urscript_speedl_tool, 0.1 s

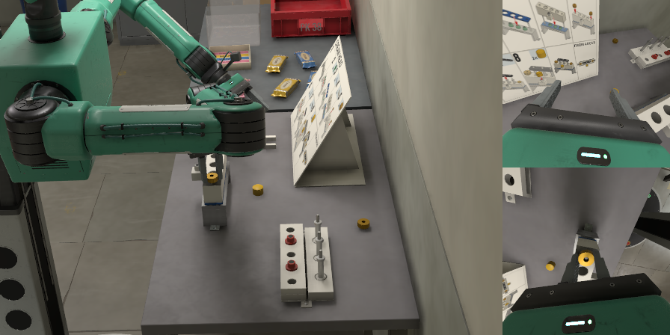R -151 1059 1776, 0 100 0, -93 0 -36, 28. L -43 1036 2050, 68 60 -41, -52 0 -86, 96. Base. Camera 1195, -3 51 86, 100 5 0

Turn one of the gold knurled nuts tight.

speedl(in_tool([0.000, 0.000, 0.000, 0.00, -0.01, 2.00]), a=5) # right
rq_move(212) # right
speedl(in_tool([0.000, 0.000, 0.000, 0.00, 0.00, 0.00]), a=5) # left
rq_move(33) # left
set_base([0.000, 0.000, 0.00])
